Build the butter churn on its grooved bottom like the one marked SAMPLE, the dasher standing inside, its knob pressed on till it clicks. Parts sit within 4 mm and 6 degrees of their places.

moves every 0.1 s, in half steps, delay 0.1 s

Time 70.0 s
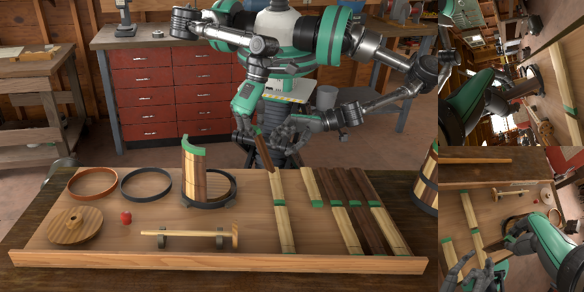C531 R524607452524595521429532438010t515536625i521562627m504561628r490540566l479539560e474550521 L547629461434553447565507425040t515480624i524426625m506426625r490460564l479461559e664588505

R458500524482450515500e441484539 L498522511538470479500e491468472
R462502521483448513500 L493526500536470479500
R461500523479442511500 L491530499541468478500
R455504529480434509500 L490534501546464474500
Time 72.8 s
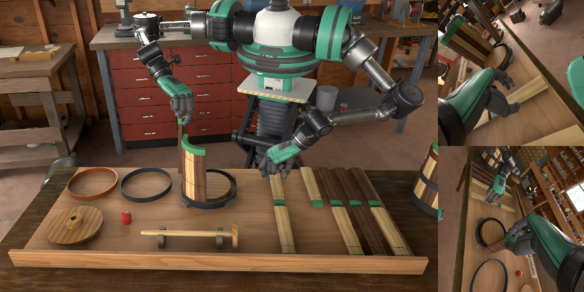C531 R474612479501598480584488447010t515537625i521562627m504561628r490540566l479539560e430565581 L545657465500600500600500497040t515480624i524426625m506426625r490460566l479461560e646605494

R520500486494496499500 L501526498
R509504493497496498500 L500522500
R499506497498494499500 L500516500
R496506500500494500500 L500508500
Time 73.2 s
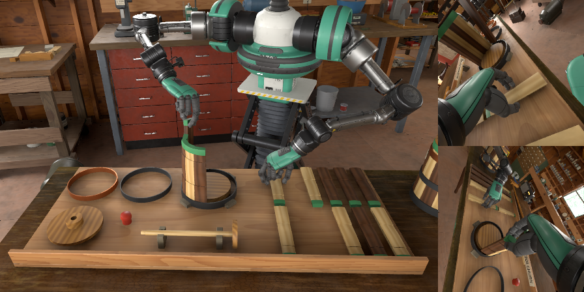C531 R477613476503597476586485451010t515537625i521562627m504561628r490540566l479539560e430565578 L545662465499600500600501497040t515480624i524426625m506426625r490460566l479461560e645607495

R494506499500494500500
R494508499
R492508498500496500500 L502500501
R496508484509492501500
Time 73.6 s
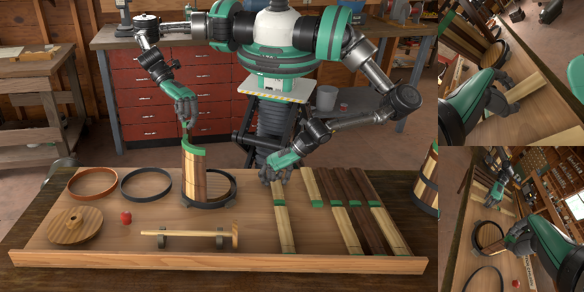C531 R476615476504597477587485454010t515537625i521562627m504561628r490540566l479539560e430566577 L545663465499600500600501497040t515480624i524426625m506426625r490460566l479461560e645607495

R503506464519490504500
R509506450525492505500
R512508449526494506500
R509512466519496504500
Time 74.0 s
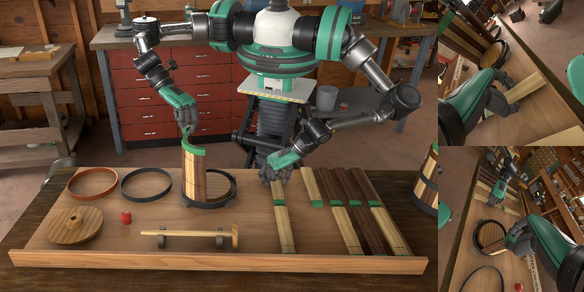C531 R477616468502600492590495457010t515537625i521562627m504561628r490540566l479539560e434566561 L545663465500600500600500497040t515480624i524426625m506426625r490460566l479461560e645607495

R506512483510498503500
hold
R500502500
hold
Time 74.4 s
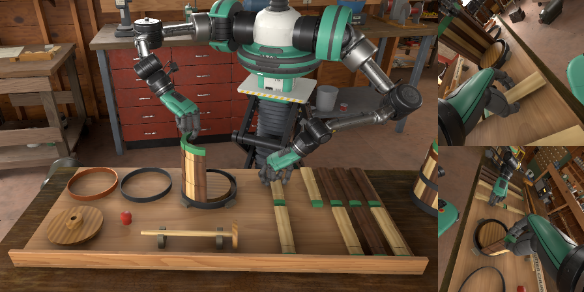C531 R477618466501600497591498458010t515537625i521562627m504561628r490540566l479539560e436566556 L545663465499600500600501497040t515480624i524426625m506426625r490460566l479461560e645607495

hold
hold
Rt499501499i500497499m500496498 Lt500495500i500504500m500505500
Rt499500500i500499500m500499500
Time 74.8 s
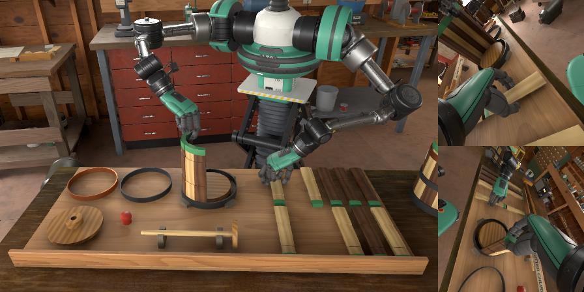C531 R478618466501600497591498458010t515537625i521562627m504561628r490540566l479539560e436566556 L545663465499600500600501497039t515480624i524426625m506426625r490460566l479461560e645607495

Rt500499500i500501500m500501500 Li500504500m500505500
Ri500502500m500502500 Lt500501500i500504500m500502500
Rt500499500i499503500m500503500 Lt500498500i499501500m500502499
Rt500498500i499503500m500503500 Lt501488497i499504499m500505498r500500498l500500498
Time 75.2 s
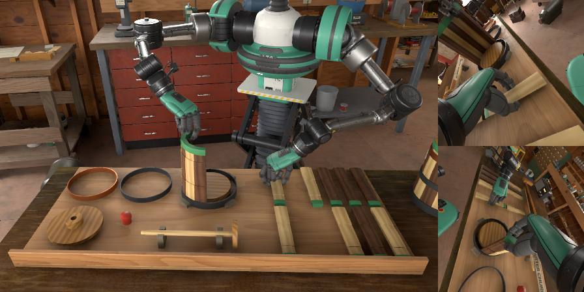C531 R477618466500600497591498458013t515535625i521563627m504563628r490540566l479539560e436566556 L545663465499600500600501497033t515478624i524431625m506430626r490460566l479461560e645607495

Rt500493500i500506500m500506499 Lt502479495i499507498m500509497r500500497
Rt500489499i502508499m501508498 Lt502477494i499509498m500510497r500500497l501500497
Ri503505499m502506498 Li499511497m499511496r500500497
Ri502502499 Lr500500497l501499498
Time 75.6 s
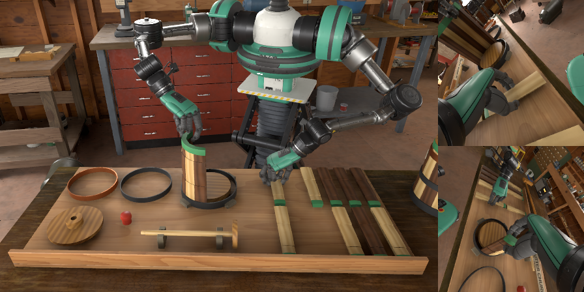C531 R477618466500600497591498458031t515525624i522571626m505571626r490540566l479539560e436566556 L545663465500600500600500497029t515475624i524430625m507431625r490460562l479461557e645607495

Ri501499499m501500499 Lm499512496r500500497l501500498
Rm501499499 Lr500500497l500500498
hold
Li499510498m500511497r500499497l500500498
hold
Ll500499498
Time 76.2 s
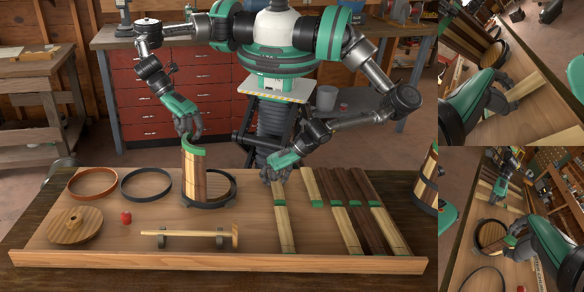C531 R477618466501600497591498458032t515523624i523570625m506570625r490540566l479539560e436566556 L545663465500600500600501497029t515475624i524431625m506431625r490460559l479460554e645607495

R500492500 L500492500
R500478500e500486500 L500476500t501479494m499511496r499499499l500499499
R500466500e500480500 L500454500496504502500
R500462500 L500434500486512508500
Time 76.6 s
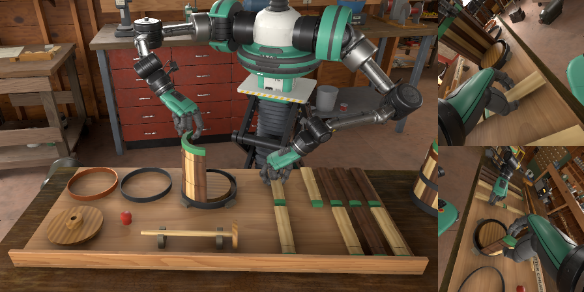C531 R477615466500600497591498458032t515523624i523570625m506570625r490540566l479539560e436564556 L545660465499600500600501497029t515475624i524431625m506431625r490459557l478459552e646606495

R507466500500506500500 L499424497473522514500r500498499l500499499
R517472494501520498500 L499422497461530523500
R534478490503540499500 L499430495453536528500
R552474482503562499500 L499442495450540529500
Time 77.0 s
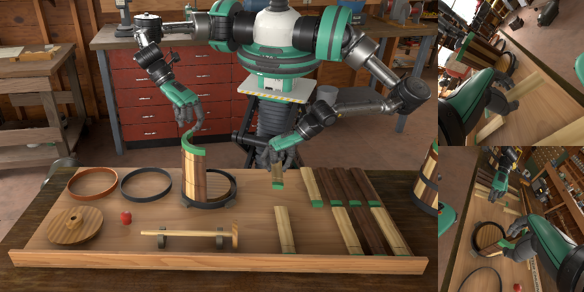C531 R480609465501600497586498450032t515523624i523570625m506570625r490540566l479539560e436560557 L545644463486597480597510479029t515475624i524431625m506431625r490457556l478458551e653597496

R567468477503574499500e508442498 L500456493451540527500
R571466475501578498500 L500470493453538528500
R572466478503580499500 L501480491454538526500
R573468476504582498500 L499486490453538528500
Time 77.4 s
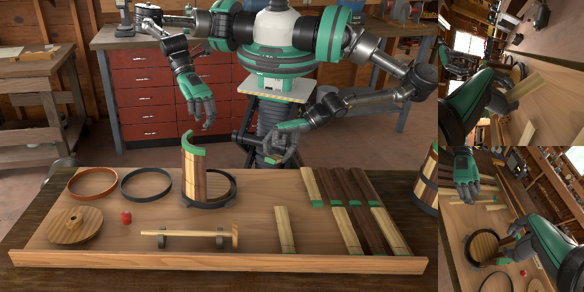C531 R491604461499600499556499417032t515523624i523570625m506570625r490540566l479539560e438551556 L543636461463583458587515452029t515475624i524431625m506431625r490457556l478458551e658591498

R572470473509584496500 L498484487450540529500
R570478472516584493500e574444428 L498484487449540530500
R567484470523582488500e586454423 L498484487453536528500
R564490471529580487500e590472423 L498488492464528521500
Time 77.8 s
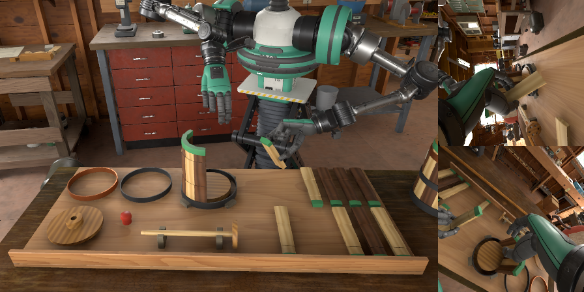C531 R507598456504600506494507400032t515523624i523570625m506570625r490540566l479539560e454536541 L542632458433553448565508424029t515475624i524431625m506431625r490457556l478458551e660596505

R561494471533580485500e594488425 L497490493476518513500
R562494474533580485500e595500431 L498494496487510506500
R561496476531576484500e594506440 L498498499495504501500
R556502480527566486500e586514449 L500498500497502501500
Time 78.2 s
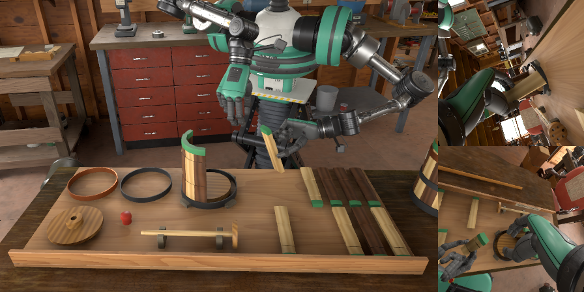C531 R518597451519596520449527418032t515523624i523570625m506570625r490540566l479539560e468535529 L542630457423540449556501417029t515475624i524431625m506431625r490457556l478458551e659601507

R544508485522554490500e564532459
R528510491513532494500e534532474
R513510498507514497500e514524485
R503506502e498516496
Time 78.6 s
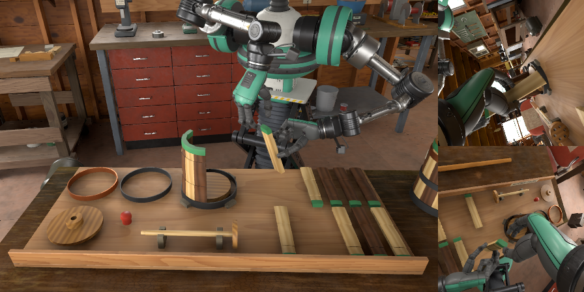C531 R529598448535590524426543449032t515523624i523570625m506570625r490540566l479539560e482541521 L542630457423539449555501416029t515475624i524431625m506431625r490457556l478458551e658601507

R502504501500502500500e497512498 L499500502
Re498506499
R502500501
hold
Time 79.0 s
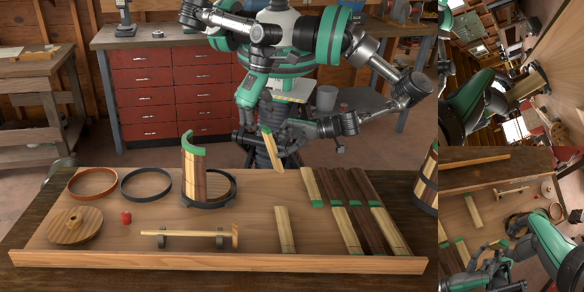C531 R529599448536590524425543450032t515523624i523570625m506570625r490540566l479539560e482542520 L541630457423539449555500416029t515475624i524431625m506431625r490457556l478458551e658601507

hold
hold
R503508502t500501500m500499500
R507518504501498503500t500502500e502516492
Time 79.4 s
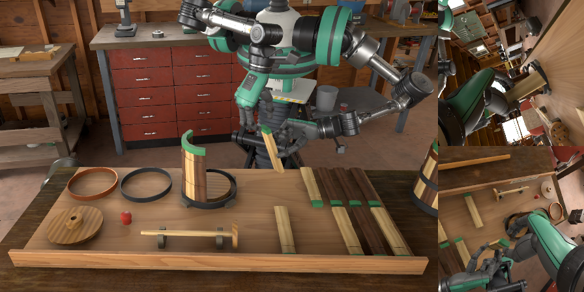C531 R529599448536590524425543450032t515523624i523570625m506570625r490540566l479539560e482542520 L541630457423539449555501416029t515475624i524431625m506431625r490457556l478458551e658601507

R510528506502498504500t501509498i500497499m500496499r500500498l500500498e501530491 Le498500499
R512532507t500501500i501500500m500501500r500499500l501500500e498532492
R511528509502500501500t500507499i500497500m500497499r500500499l500500499e498530492
R508520507t499498501i500501501m500500501r500500501l500500501e495526497
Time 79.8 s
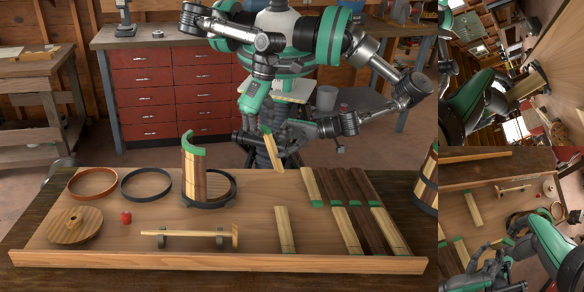C531 R532605449534591525425542450026t515528624i524569625m506569625r490540566l479539559e482547519 L541630457423539449555501416029t515475624i524431625m506431625r490457556l478458551e658601507

R504510505t500502500i500499500m500499500e497514498
Rt500496501m500501501
Ri500499500
Lt500479494m500511496
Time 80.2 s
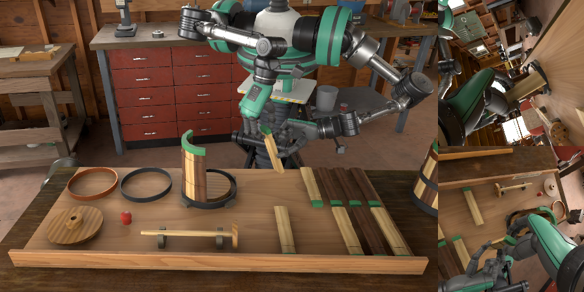C531 R532607450534591525424542450026t515527624i524568625m506568625r490540566l478539560e481550518 L541630457423539449555501416029t515475624i524431625m506431625r490457556l478458551e658602507

Rt501507500i498496500m498495500
Rt500509501m498495501
Rt501509500i499496500m498495501
Rt500506499i499496500m499495500
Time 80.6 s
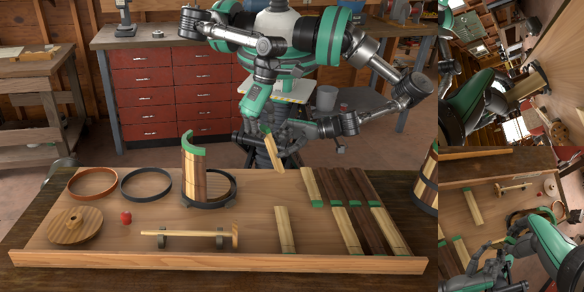C531 R532607450534591525424542450017t515533625i522564625m504564626r490540566l478539560e481550518 L541630457423539449555501416029t514475624i524431625m506431625r490457556l478458551e658602507

Rt500504499i500496500m500494499
Rt500505499i500496500m500494499
Rt501509498i500496500m500494499
Rt501513497i500496500m500494499
Rt501516496i499496500m500493499
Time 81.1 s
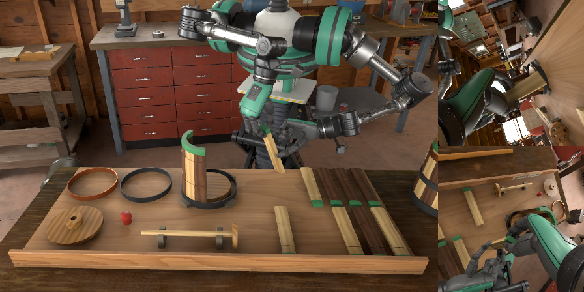C531 R532606450534591525424542450011t516535625i522561626m504561627r490540566l478539560e481550518 L541630457423539450555501416029t514475624i524431625m506431625r490457556l478458551e658602507

Rt500518495m500493498
Rt500517495
hold
hold
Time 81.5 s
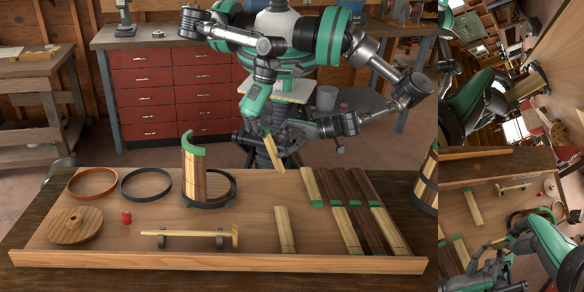C531 R532606450534591525424542450010t515537625i521562627m503562628r490540566l478539560e481550518 L541630457423539450555501416029t514475624i524431625m506431625r490457556l478458551e658602507

Lt501489498i499505499m500506498
Lt499500500i500501500m500501500
Lt500501500i500499500m500499500
Lt500501500i500498500m500498500
Lt500501500i500497500m500498500
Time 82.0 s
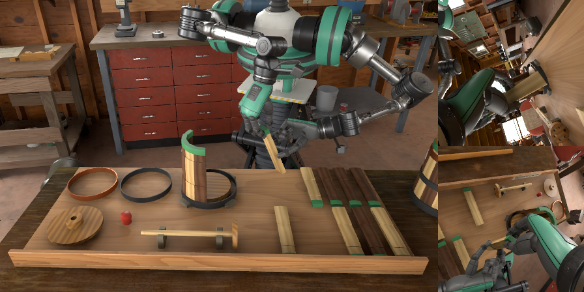C531 R532606450534591525424542450010t515538625i521562627m503562628r490540566l478539560e481550518 L541630457423539450555501416032t514477624i524431625m507430626r490457556l478458551e658602507

Lt500502500i500497500m500497500
Lt500503500i500497500m500496500r500502502l500501502
Lm500497500r500501504l500501503
Lt501502500r500503505l501502506
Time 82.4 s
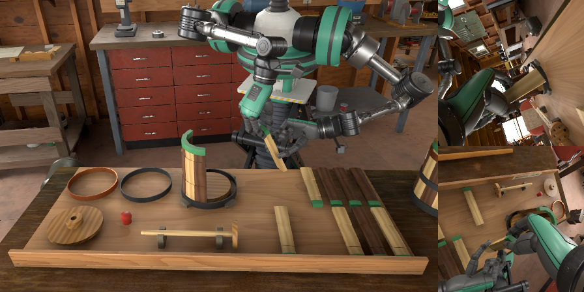C531 R532607450534591525424542450009t515538625i521563627m503562628r490540566l478539560e481550518 L541630457423539449555501416037t514479624i524427625m507427626r490458556l478458551e658602507

Lr500501506l501501504
R491500504498498503500 L510498503503498499500l500500503
R476500509492492509500 L526492511508494495500r500500504l500500502
R458500519485480517500 L547488519514490492500r500500502e535460531
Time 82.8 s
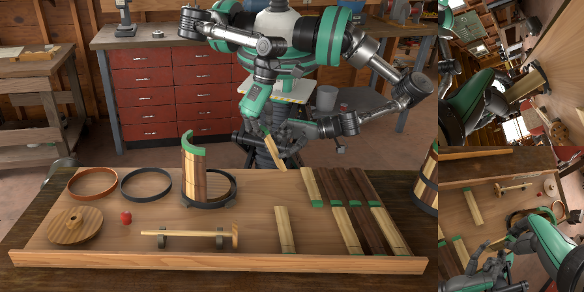C531 R532607450533591525424541449009t515538625i521563627m503562628r490540566l478539560e481550518 L542629457423539449555501417040t515480624i524426625m507425626r490460563l478460557e659601507

R446500528478464522500 L566488526522484487500r500500502e538474560
R441500537472450523500 L580496527529476482500l501500501e534484576
R442504542471438522500 L582510519537470478500e531482570
R443502545473428519500 L581522509543466475500e525472552
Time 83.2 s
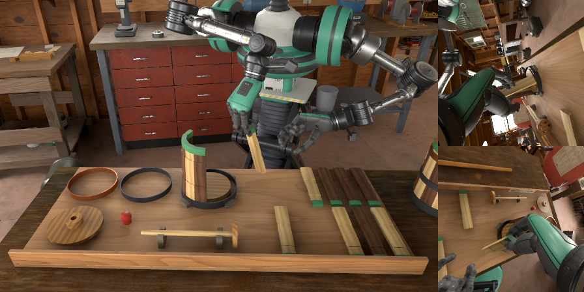C531 R521607455515597517434523428009t516538625i521563627m503562628r490540566l478539560e468546525 L555628461433552448565507424040t515480624i524426625m507425626r490460565l478460558e666595518

R438506549477424514500 L579532501546462474500l500501501e520468537
R429506553479422511500 L575538499549462473500
R420508559484422511500 L574540498549462473500e509484520
R415508564487422511500 L576538497548462470500e504496516
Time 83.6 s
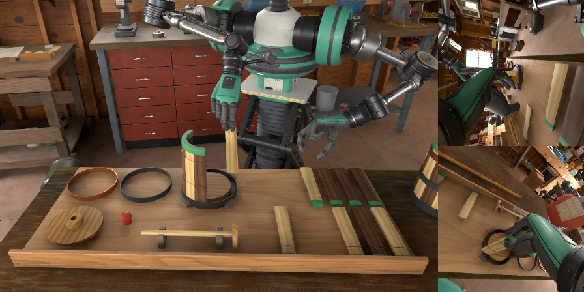C531 R505609465498600501486501401009t516538625i521563627m503562628r490540566l478539560e443546549 L574636463459581457585516449040t515480624i524426625m507425626r490460566l479461560e671589527

R420508564488426509500 L578538495548462470500e502504515
R431510557486436508500 L575538496547462472500e500504507
R451510547488448509500 L575540496546462474500
R468512537490462508500 L569544494542466476500
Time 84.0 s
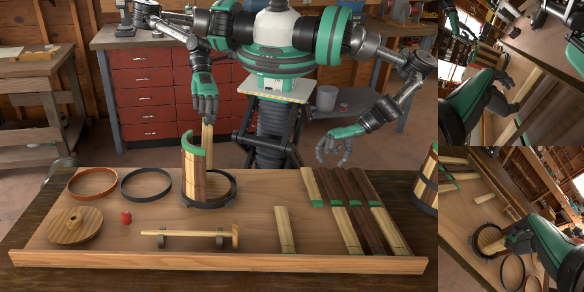C531 R492610476494599491530493405009t516538625i521563627m503562628r490540566l478539560e433551569 L588643463483596476596511475040t515480624i524426625m507425626r490460566l479461560e671590529

R483510525493474508500 L554548495533474480500
R491508515495486504500 L535544496523482486500e498500485
R495504509499494502500 L517534499511492493500e494514494
R498500503500498500500 L504522500504498498500e496514500
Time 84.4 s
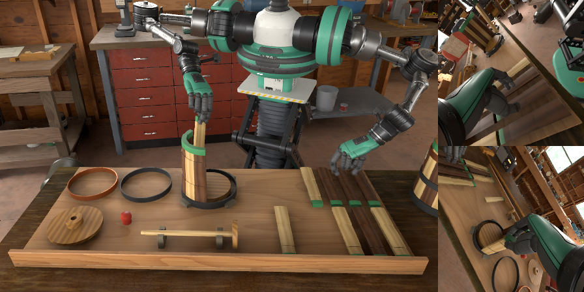C531 R487613482492598483550489414009t516538625i521563627m503562628r490540566l478539560e431555580 L601654463499600500600501497040t515480624i524426625m507425626r490460566l479461560e671589526

L500512500
R500498500 L500506500
hold
hold
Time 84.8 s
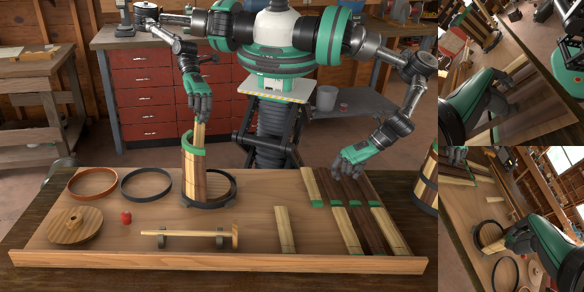C531 R487613482492598483550489414009t516538625i521563627m503562628r490540566l478539560e431555580 L601656463500600500600500497040t515480624i524426625m507425626r490460566l479461560e670590526

hold
R502498501495494501500 L501508498
R503498499492490502500 L502516497
R500500500492490502500 L502524497499500497500
R500504500495492501500 L501524498
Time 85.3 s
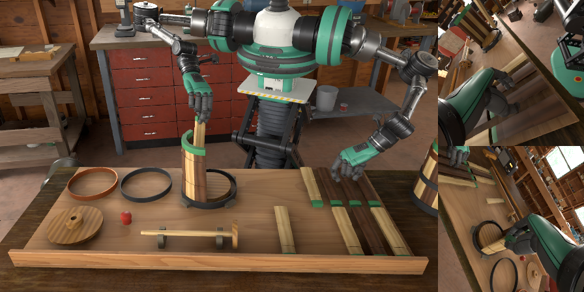C531 R487612482492597479554487417009t516538625i521563627m503562628r490540566l478539560e431556582 L602659463500600500600500497040t515480624i524426625m507425626r490460566l479461560e670590525

R498506499497494501500 L501522498
R496506500498494499500 L500516500
R496506500 L500508500
R495508501500496500500
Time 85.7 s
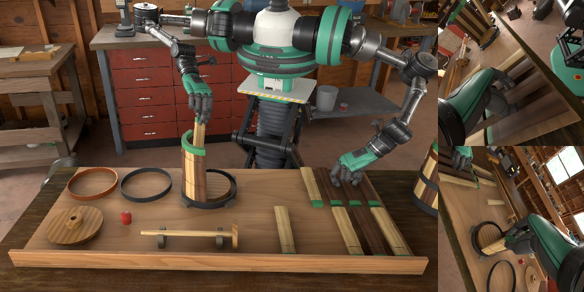C531 R486613482493597477558485420009t516538625i521563627m503562628r490540566l478539560e430557582 L602662463500600500600500497039t515480624i524426625m507427625r490460566l479461560e670590524

R493510503500494500500
R490510501502494501500
R487508483510494499500e502488478 Lm499497501
R485506463519492495500
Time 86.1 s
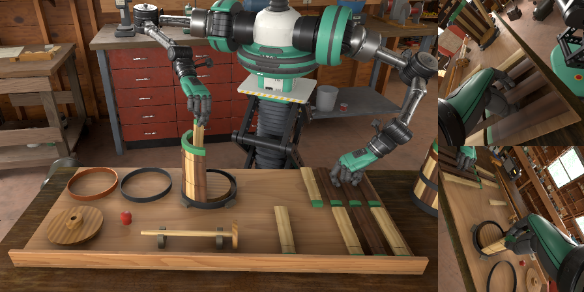C531 R485615482494597477560485422009t516538625i521563627m503562628r490540566l478539560e430558583 L602662463500600500600500497039t515480624i524426625m507427625r490460566l479461560e670590524

R486504450525492494500
R489508452526492495500 Lm500496501
R493510465519494495500
R497512482
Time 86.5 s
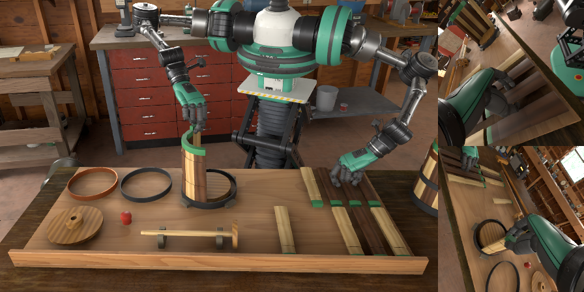C531 R483617474498600492564496424009t516538625i521563627m503562628r490540566l478539560e432555571 L602662463500600500600500497039t515480624i524426625m506427625r490460566l479461560e670590524

R500508493503500499500 Lm500495501
hold
hold
Lm500495501
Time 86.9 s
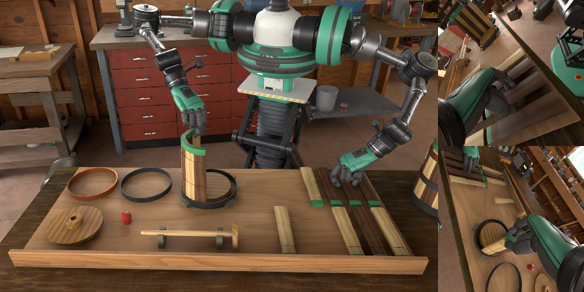C531 R483618472499600497565498424009t516538625i521563627m503562628r490540566l478539560e433556566 L602662463500600500600500497039t515480624i524426625m506427625r490460566l479461560e670590524

R497504501t498500499i500495499m501494498 Lt500497500i500503500m500500501
Rt499500500i500498500m500498500 Lt500495500i500505500m500504500
Rt500501500i500501500m500501500
Rt501501500i500503500m499503500 Lt500496500i500505500m500505500
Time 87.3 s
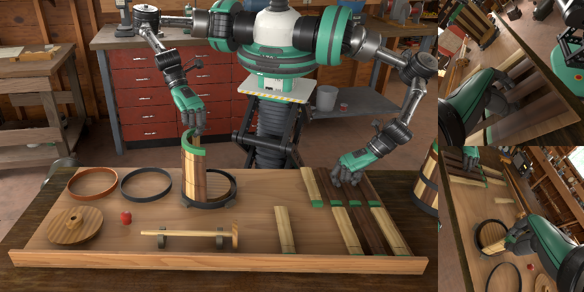C531 R482618472499600497565498424012t515536626i521563627m503562629r490540566l478539560e433556567 L602663463500600500600500497033t515477624i524430625m506429625r490460566l479461560e670590524

Rt501500500i499503500m499503500 Lt500501500i499500500
Rt500498500i499503500m499503500 Lt500495499i499502500m500501500
Rt500494499i500504499m500504499 Lt501485496i499506498m500504498r500500498l500499498
Rt499490499i502506499m502507498 Lt502477494i499510498m499508497r500500497l501500497
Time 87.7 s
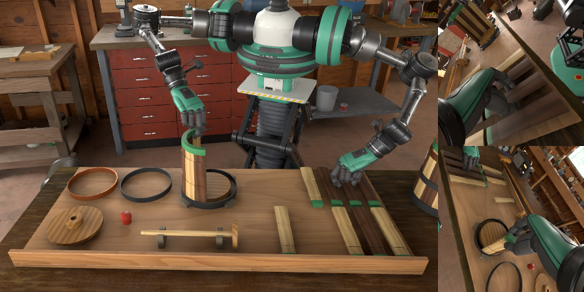C531 R482619472499600497565498424018t516534625i520567627m502566628r490540566l478539560e433556567 L602663463500600500600500497031t515476624i523431625m507431625r490460565l478461559e670590524

Rt500489499i502506499m503507498 Lt502478494i499511497m499510497r500500497l501499497
Ri502502499m503503498 Lt502478494i499512497m499510497r500500497l501499497
Rt500496500m502500499 Lm500511496r500500497
Lr500500497l500500498
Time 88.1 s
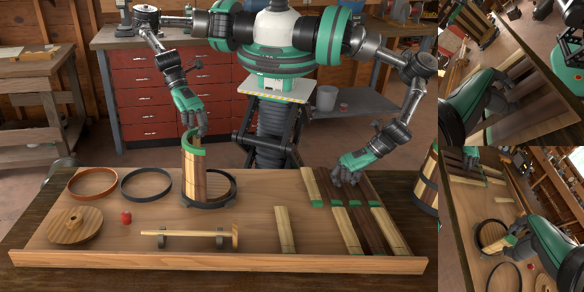C531 R482619472499600497565498424033t515524624i523571626m505571626r490540566l478539560e433556567 L602663463500600500600500497029t515475624i524431625m506431625r490460562l479460555e670590524

Ri501499500 Lr500500497l500500498
hold
Lm499510497r500499497l500499498
hold
R500496500 L500498500
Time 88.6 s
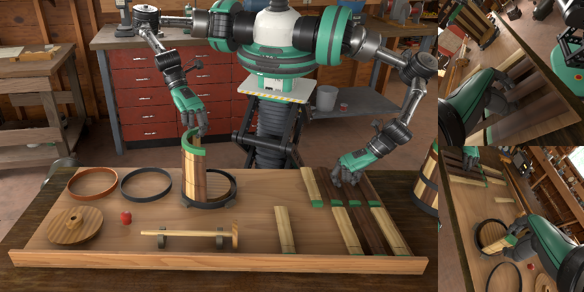C531 R482619472499600497565498424033t515523625i524570626m506571626r490540566l478539560e433556567 L602663463500600500600500497029t515475624i524431625m507431625r490459558l479459552e670590524

R500484500 L500486500r499499499l500499499
R500470500 L496466500497500501500
R500462500e500480507 L480442502489508507500
R503462499500502500500 L460426501478518513500r500498499
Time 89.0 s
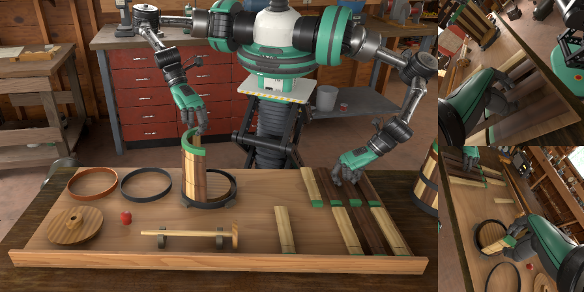C531 R482615472499600497565498424033t515523625i524570626m506571626r490540566l478539560e433554567 L601658462500600498600500497029t515475624i524431625m506431625r490458556l478458551e670590526

R513468494500514500500 L434420500465528519500
R527478486501528498500 L417426499457534525500e495514501
R547476477501546498500 L412438499453538528500
R563468468504562498500 L414450495454538526500
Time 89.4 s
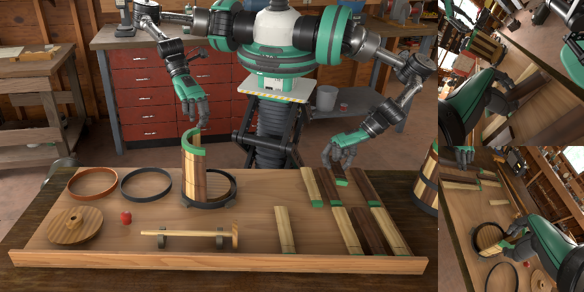C531 R486609470499600497554498416033t515523625i524570626m506571626r490540566l478539560e435549565 L586643461483595475596511475029t515475624i524431625m506431625r490457556l478458551e669593527

R575460464504572498500 L414464495454538526500
R578460463504576498500e564428424 L414476495453538528500
R577464460508578495500e578434416 L412482496452538530500
R574470458512580491500e591448410 L408482494451540531500
